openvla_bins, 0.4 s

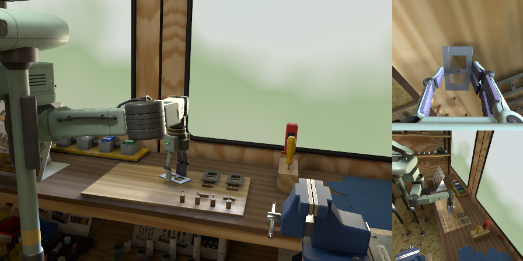R -74 155 1325, -5 97 24, 63 -16 76, 57. Base. Camera 529, 4 -97 -24

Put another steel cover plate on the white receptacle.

128 114 125 128 128 128 102 128 128 128
